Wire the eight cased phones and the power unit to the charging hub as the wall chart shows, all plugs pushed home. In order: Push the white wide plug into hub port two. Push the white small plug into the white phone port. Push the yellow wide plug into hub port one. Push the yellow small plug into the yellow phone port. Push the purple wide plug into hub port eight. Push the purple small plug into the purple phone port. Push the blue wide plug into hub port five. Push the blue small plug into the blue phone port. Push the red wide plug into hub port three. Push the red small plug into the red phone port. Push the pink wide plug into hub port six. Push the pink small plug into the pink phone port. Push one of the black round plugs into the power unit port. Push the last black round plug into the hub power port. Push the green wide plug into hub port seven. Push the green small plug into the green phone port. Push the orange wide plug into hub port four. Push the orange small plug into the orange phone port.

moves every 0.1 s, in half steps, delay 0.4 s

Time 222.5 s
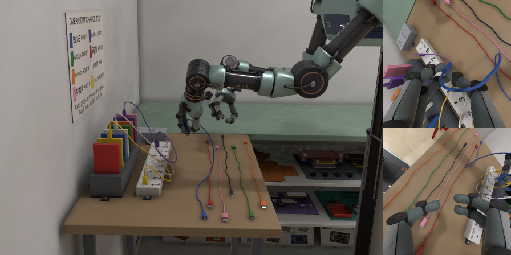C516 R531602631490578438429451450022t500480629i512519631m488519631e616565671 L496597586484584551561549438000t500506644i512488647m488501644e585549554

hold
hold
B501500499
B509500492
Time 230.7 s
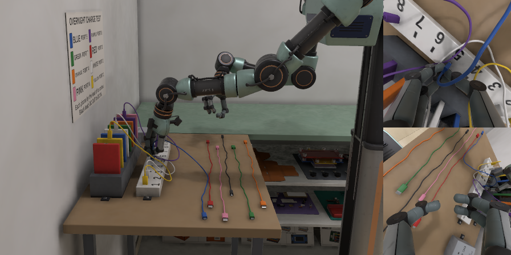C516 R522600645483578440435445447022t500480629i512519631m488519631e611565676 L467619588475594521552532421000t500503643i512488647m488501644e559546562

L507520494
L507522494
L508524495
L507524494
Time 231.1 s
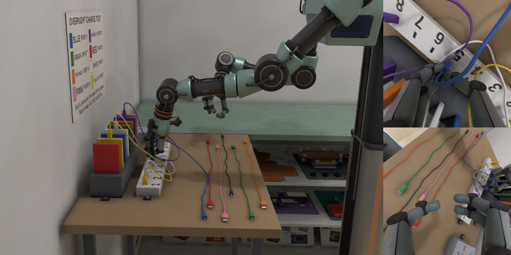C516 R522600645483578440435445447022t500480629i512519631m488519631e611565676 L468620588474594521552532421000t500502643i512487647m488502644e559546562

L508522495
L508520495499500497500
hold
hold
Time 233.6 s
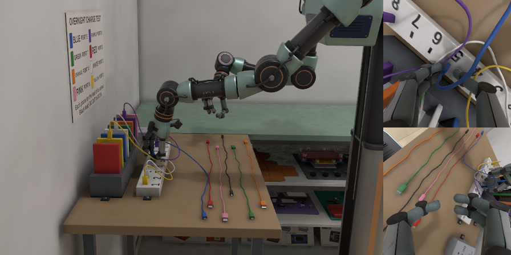C516 R522600645483578440435445447022t500480629i512519631m488519631e611565676 L468621587474594521552532421020t500519645i512482646m488482646e560547562

L514454491
L521442495503498499500
L533442504507494494500
L548450514513490488500
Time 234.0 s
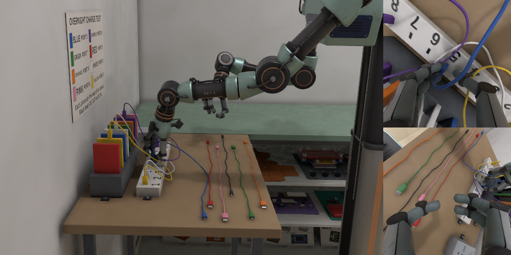C516 R522600645483578440435445447022t500480629i512519631m488519631e611565676 L469621587475594522552532421021t500519645i512481647m488482646e560547562

L560458523517486483500
L564468518517482483500
L559476508515476484500
L553486491508472486500
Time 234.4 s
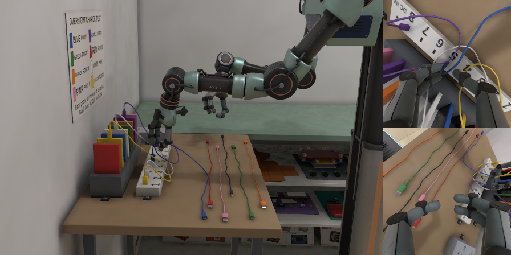C516 R522600645483578440435445447022t500480629i512519631m488519631e611565676 L474609587477594524555533424021t500519645i512482647m488482646e566552562

L544494474502468488500
L537500465498466489500
L534502462497466490500
L533502459497464490500
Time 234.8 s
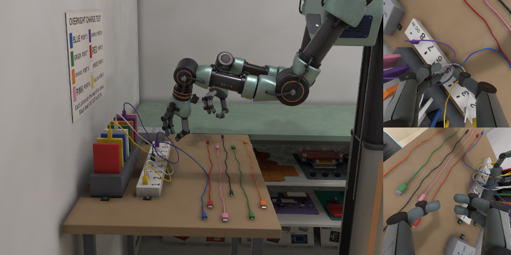C516 R522600645483578440435445447022t500480629i512519631m488519631e611565676 L487603590483593532570534437021t500519645i512482647m488482646e575557563

L533500459497464492500
L535500460495464492500
L535502460495466490500
L535502460497464490500
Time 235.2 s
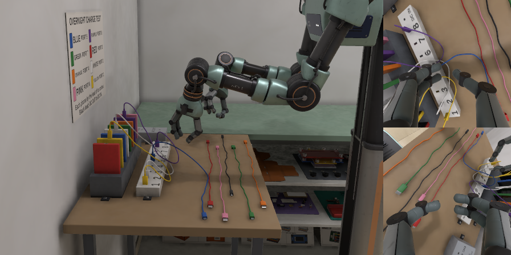C516 R522600645483578440435445447022t500480629i512519631m488519631e611565676 L495603582483595526586528457021t500519645i512482647m488482646e583560561

L534500462497464492500
L532500461495466492500
L533502459495466490500
L535502460497464490500
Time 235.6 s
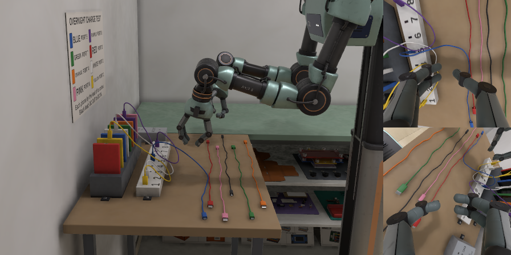C516 R522600645483578440435445447022t500480629i512519631m488519631e611565676 L502603573483597519596520482021t500519645i512482647m488482646e589563557

L535502460497464492500
L532500461497468492500
L528500466497470492500
L523500475497476492500
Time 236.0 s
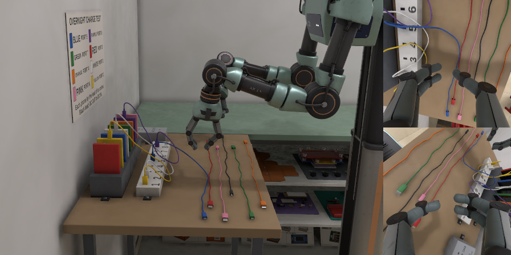C516 R522600645483578440435445447022t500480629i512519631m488519631e611565676 L509604564485598512599514507021t500519645i512482647m488482646e594564553

L515500482498484495500
hold
hold
L503498499
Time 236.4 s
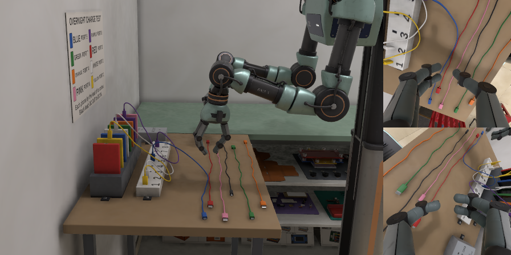C516 R522600645483578440435445447022t500480629i512519631m488519631e611565676 L515604556489599506595509531021t500519645i512482647m488482646e599565547

hold
B500501501
B498509510
B494522527
B490536544
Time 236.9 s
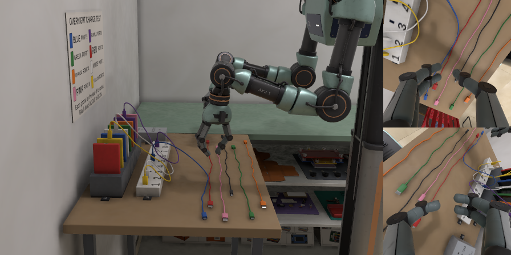C516 R522600645483578440435445447022t500480629i512519631m488519631e611565676 L517604554490599505593507535021t500519645i512482647m488482646e600565545

B487546556
B486551561
B488546556
B490538547
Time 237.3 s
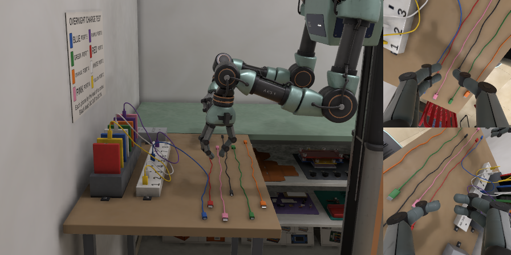C516 R521601635486578439438445444022t500480629i512519631m488519631e609565671 L520604544490599504591508540021t500519645i512482647m488482646e603565540

B494523529
L496494520
hold
hold
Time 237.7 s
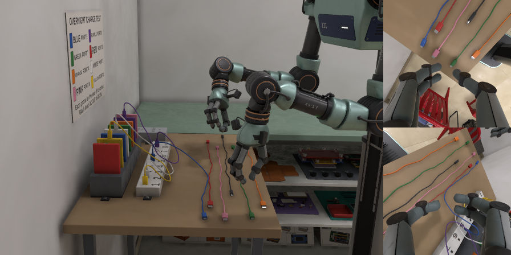C516 R524600590496579439449446433022t500480629i512519631m488519631e604565645 L539605501489599504583507555021t500519645i512482647m488482646e620565515

hold
hold
hold
hold
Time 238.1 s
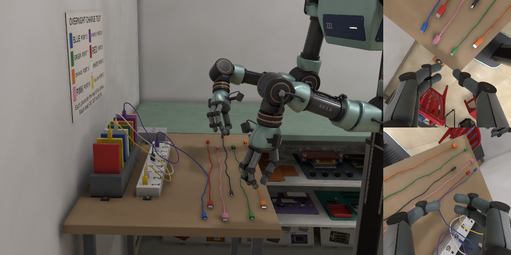C516 R524600586499578438451445432022t500480629i512519631m488519631e602565638 L543604497489599502581507558021t500519645i512482647m488482646e625565510

hold
hold
hold
Rt500499501i500501501m500500501
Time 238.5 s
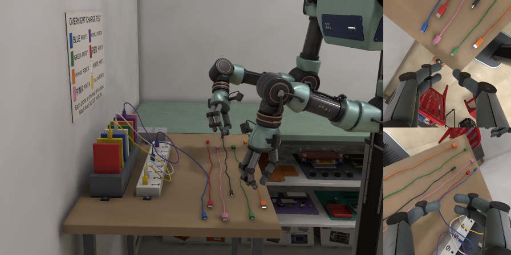C516 R525600585499578438451446432022t500480629i512519631m488519631e603565638 L543605496489599503581507558021t500519645i512482647m488482646e625565509

Rt500491509i500509508m500508508
Rt500473517i500527516m500527516
Rt500459515i500541515m500541515
Rt500457507i500544507m500544507
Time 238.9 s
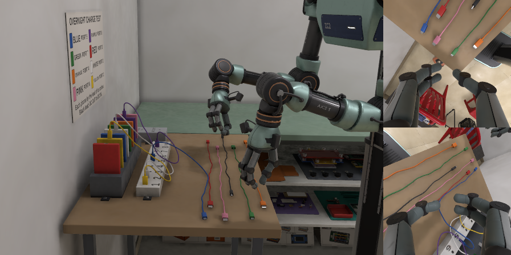C516 R524600586499578438451445432023t500480629i512519631m488519631e603565638 L542604497489599502581507558021t500519645i512482647m488482646e625565509

hold
Rt500485498i500515498m500515498
hold
Rt500498499
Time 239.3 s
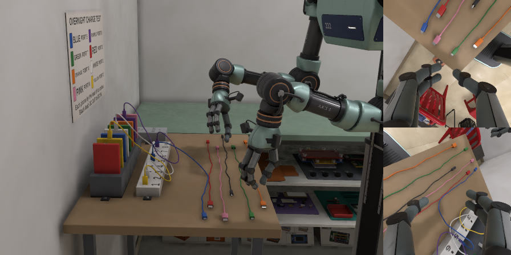C516 R525600585499578438451445432088t500447647i512552648m488552648e603565638 L543604497489599502581507558021t500519645i512482647m488482646e625565509

Lt500501501i500499501m500499501
Lt500511504i500489503m500489503
Lt500527506i500472505m500470505
Lt500543502i500455501m500456502
Lt500544496i500456497m500457497
